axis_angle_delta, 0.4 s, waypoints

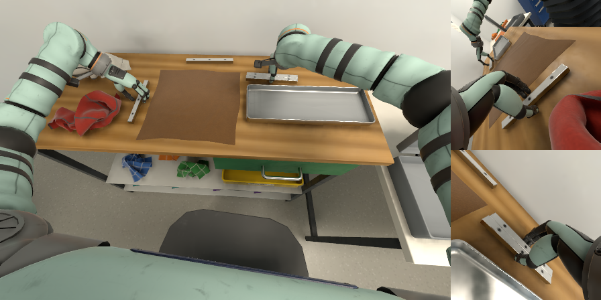R 665 -71 862, 0 0 -100, 100 4 0, 24, tips 12 23 104, 16 59 105, 3 60 105. L 510 367 865, 0 0 -100, -4 100 0, 28, tips 13 -19 104, 18 -60 105, 4 -59 105. Base. Head 8 55. Camera 146 12 1314, 43 8 -90, 14 -99 -2

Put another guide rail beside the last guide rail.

right position: 0.0 0.0 0.0; gripper: 0.9; thumb: 0.4 3.1 -1.3; index: 0.0 -2.3 -0.8; middle: 0.0 -1.1 -0.4
left position: 0.0 0.0 -0.2; rotation: 0.81 -0.05 -0.58 0.1; gripper: 2.0; thumb: 0.0 -0.5 0.0; index: 0.0 0.4 0.0; middle: 0.0 0.5 0.0
base: 0.0 0.0 0.0
head: 0.2 0.0
